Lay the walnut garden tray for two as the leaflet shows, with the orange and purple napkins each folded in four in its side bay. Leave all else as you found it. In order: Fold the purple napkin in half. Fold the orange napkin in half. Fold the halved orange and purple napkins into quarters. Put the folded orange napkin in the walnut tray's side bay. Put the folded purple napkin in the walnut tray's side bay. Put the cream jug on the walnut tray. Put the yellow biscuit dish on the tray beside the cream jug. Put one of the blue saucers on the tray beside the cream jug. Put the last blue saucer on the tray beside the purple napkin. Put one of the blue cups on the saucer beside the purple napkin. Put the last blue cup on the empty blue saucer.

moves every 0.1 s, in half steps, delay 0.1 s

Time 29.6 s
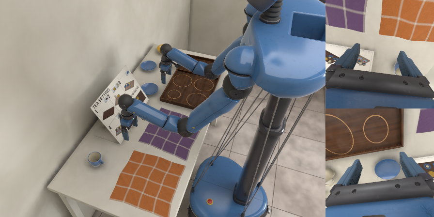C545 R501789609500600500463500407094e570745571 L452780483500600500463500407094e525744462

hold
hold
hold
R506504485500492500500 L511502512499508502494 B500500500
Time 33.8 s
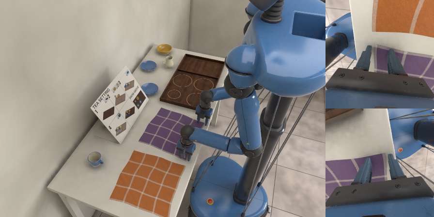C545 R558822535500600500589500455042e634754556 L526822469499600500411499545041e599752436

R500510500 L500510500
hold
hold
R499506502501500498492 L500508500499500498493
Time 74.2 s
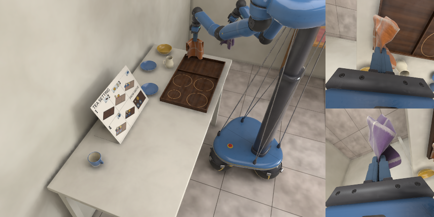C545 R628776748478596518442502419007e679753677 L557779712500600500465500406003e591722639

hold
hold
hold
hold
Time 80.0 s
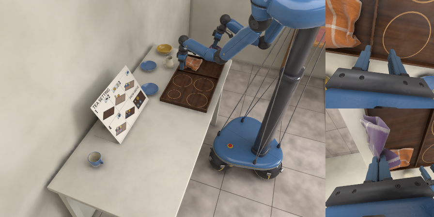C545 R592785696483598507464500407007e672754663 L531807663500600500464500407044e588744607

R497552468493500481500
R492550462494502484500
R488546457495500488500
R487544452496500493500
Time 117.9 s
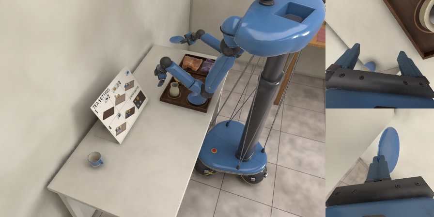C545 R533806752441561552454421541004e628777669 L485798617476589539520544412094e565783570

hold
hold
hold
hold
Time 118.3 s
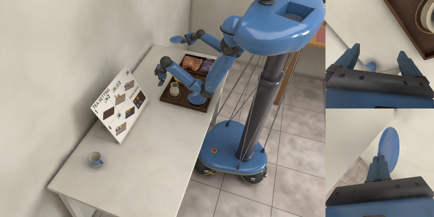C545 R533807753441562552454421541004e628777669 L485798619476589539520544412094e565783570

R508490479500494500500 L481500501496496501500
R516484459500488500500 L460504503489492501500
R525486437500482500500 L438506505482490499500
R531488417500476500500 L420506503478486498500
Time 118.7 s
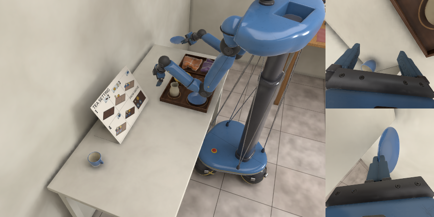C545 R535805748439562550452421539004e631779667 L481798618475590535523540411094e562782572

R534490406499472502500 L409506504475484499500
R538494401499472502500 L407506506475482499500
R540498401500472500500 L405506505475482499500
R538498401500472500500 L405506505474482496500
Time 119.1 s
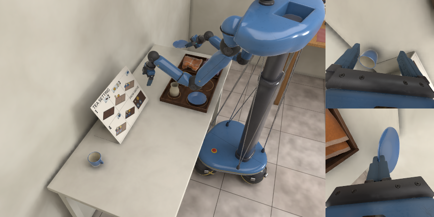C545 R542803728430562537446421529004e643784656 L462800620474595515534523409094e545774581

R537500403500474500500 L413504505476482497500
R537500403500474500500 L419504505478484498500
R538500401499472502500 L435502501482486499500
R540500399499472502500 L454500501488490498500
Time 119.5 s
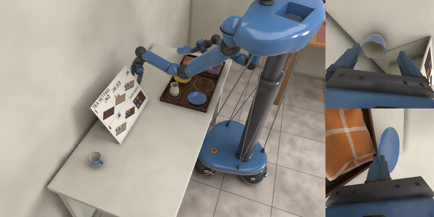C545 R551803707425562522441421517004e655786645 L442802621477597494546505411094e527758590

R540500399500472500500 L477500501
R540500399500472500500
R541500397500472500500
R541500397500472500500
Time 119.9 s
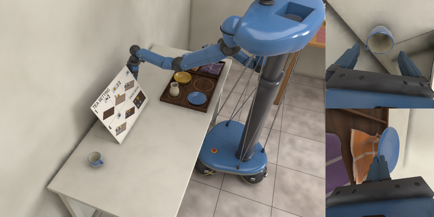C545 R561803682421562504438421502004e672785633 L436802621478597487550500413094e521749594

R540500399500472500500
R542502400498472501500
R542502400498472501500
R542504400500472500500
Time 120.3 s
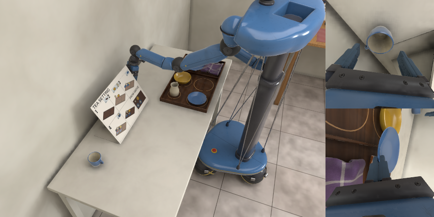C545 R570803660422562487439421490004e686780627 L436802621478597487550500413094e521749594

R542508402500472500500
R538512407498474499500
R530514428498478499500
R521514452499484502500
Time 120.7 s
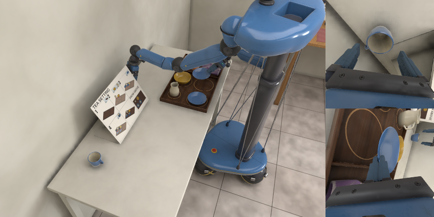C545 R578804641426562474442422479004e696777629 L436802621478597488550500413094e521749594

R511510476
R505504491500498500500
hold
hold
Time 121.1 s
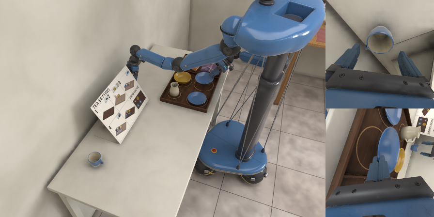C545 R581807635428562468444421475004e700775630 L436802621478597488550500413094e521749594

hold
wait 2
R501500502
hold
hold
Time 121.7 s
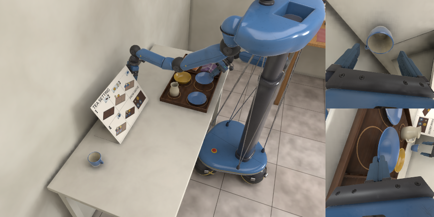C545 R581807635428562468444421475004e700775630 L436802621478597488550500413094e521749594

hold
R500512500 L498516499
R500526500 L499532498
R500534500 L497542497
R500536500 L496546499
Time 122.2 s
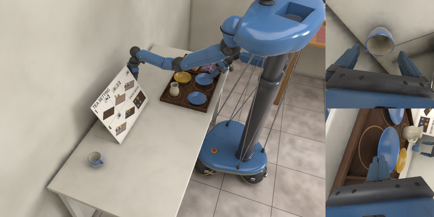C545 R581810635428562468444421475004e700775630 L436805621478597487550500413094e521749594

R500530500 L496540499
R501520498498500499515 L499532498
L501518498
R500502500 L500506500
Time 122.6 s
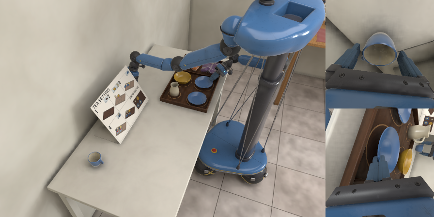C545 R581817635428562468443421475004e699775630 L435815620478597487550500413094e520748594

hold
hold
hold
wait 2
R513488506 L500500500500500500460
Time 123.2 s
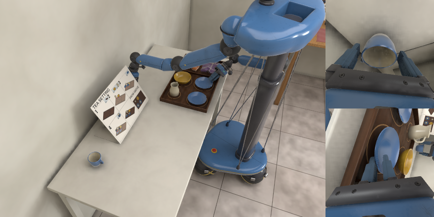C545 R581817635428562468443421475019e699775630 L435815621478597488550500413094e519747594

R524474511 L500502500500500500460
R525458516 L500500500500500500460
R517444526 L501500498500500500460
R509442553 L501500498500500500460
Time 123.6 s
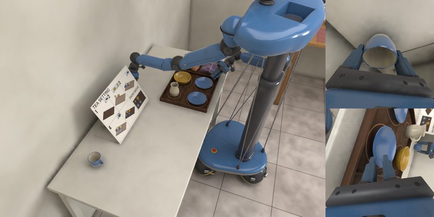C545 R585810638428562468443421475019e701773625 L435815621478597488550500413073e519747594

R502448578 L500500500500500500490
R498454589 L498500499500500500490
R499458587 L500498500500500500490
R500466571 L502482501
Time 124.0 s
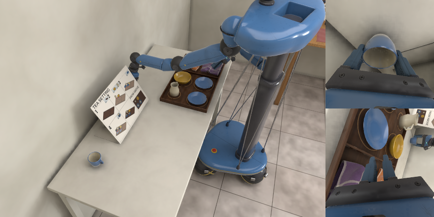C545 R586798654428561468444421475019e685778617 L435815620478597488550500413073e519747594

R500476550 L508462502500502500500
R500488527 L530452503500512500500
L553452503500520500500
L574462503498526499500
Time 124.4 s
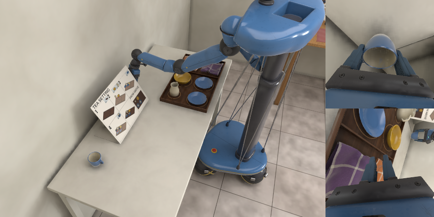C545 R586794664428562468443421475019e674782621 L439808621477597489544501410073e523752593

L588472505498530499500
L598484508500532500500
L600492509500534500500
L600496509498534499500
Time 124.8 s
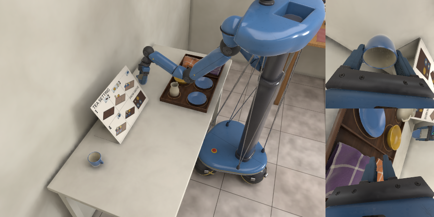C545 R586794664428562468443421475019e674782621 L459802622474597495523501403073e538767589

L600498507498534499500
L600502507501532498500
L600504509501532498500
L596508508500532500500
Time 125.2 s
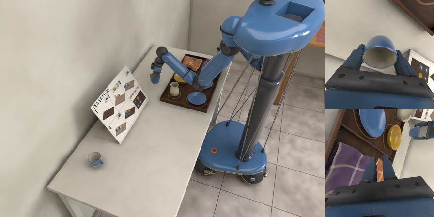C545 R586794664428562468443421475019e674782621 L480802624474597501498500400073e554777583

L591512508500532500500
L575514506498526499500
L553514505499518498500
L529512502501512498500
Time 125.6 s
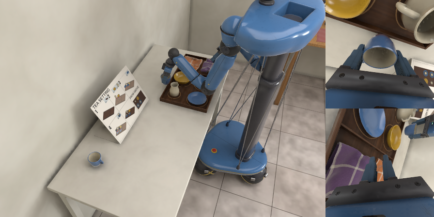C545 R586794664428562468444421475019e674782621 L500805626475597506475500403073e570783576

hold
L500500500
hold
hold
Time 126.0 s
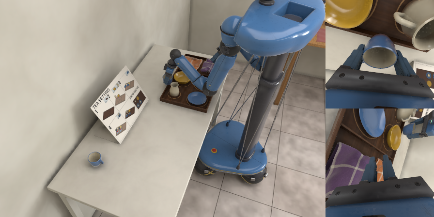C545 R586794664428562468443421475019e674782621 L501806626475597507473500404073e571784575

R502492501e501492498 L502492501e500494500
R502478501e501478498 L500478500e500478500
R500464500e500464500 L500462500e500464500
R500456500e500458500 L500454500e500458500
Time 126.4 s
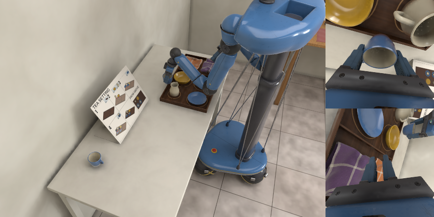C545 R586791664428562468444421475019e674780621 L501802626475597507473500404073e571782575

R500454500e500458500 L500454500e500458500
R500462500e502458499 L501462498e502460499
R500478500e503472497 L501478498e502474499
hold
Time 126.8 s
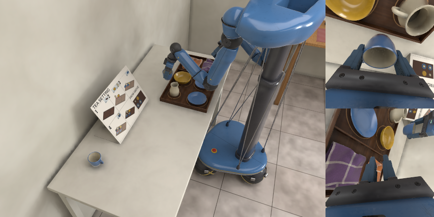C545 R586782664428562468444421475019e674771622 L501793626475597507473500404073e570772576

hold
hold
hold
hold
L510494503505502506500
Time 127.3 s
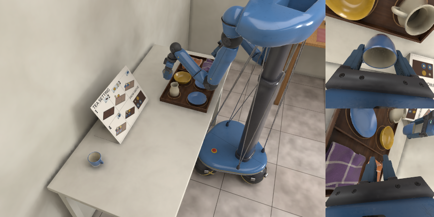C545 R586782664428562468443421475019e674770621 L501793626475597507473500404073e571771575

L519488506512506510500
L538484507515514513500
L560482509516522515500
L583484510512528514500
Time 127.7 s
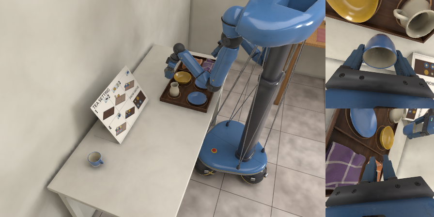C545 R586782664428562468443421475019e674770621 L507791627469593517466506406073e580773568

L595488510507532512500
L602496509502534509500
L606502509499534504500
L606510509496534501500
